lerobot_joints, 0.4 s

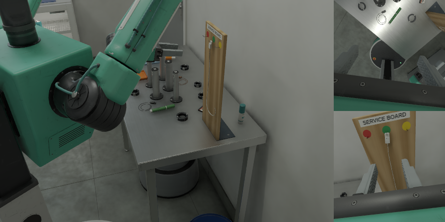R joints 133 4 -126 131 -115 108 150, 512 -119 387, 83 -52 -20, -53 -85 0, 45. L joints 128 23 -104 80 -56 98 -124, 594 97 515, 0 0 -100, 0 -100 0, 110. Torso joints 674. Camera -253 -788 821, 60 57 -56, 67 -74 -3
{"right_j1.pos": 133.4, "right_j2.pos": 4.3, "right_j3.pos": -126.1, "right_j4.pos": 131.0, "right_j5.pos": -114.8, "right_j6.pos": 108.0, "right_j7.pos": 149.6, "right_grip.pos": 41, "left_j1.pos": 128.2, "left_j2.pos": 22.9, "left_j3.pos": -103.9, "left_j4.pos": 80.4, "left_j5.pos": -56.0, "left_j6.pos": 98.0, "left_j7.pos": -124.4, "left_grip.pos": 100, "t1.pos": 673.5}

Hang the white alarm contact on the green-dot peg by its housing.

{"done": true}
